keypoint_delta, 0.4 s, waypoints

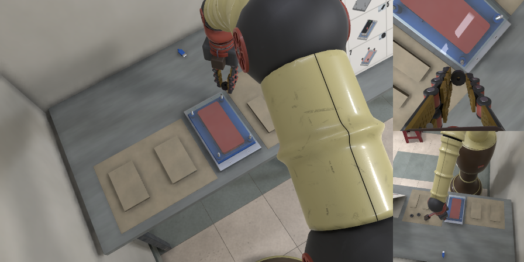R -17 808 538, 0 100 0, -94 0 35, 24. Base. Camera 900, -12 90 43, 99 13 0

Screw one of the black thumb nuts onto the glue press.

R484505483494500516507499484 B500500500
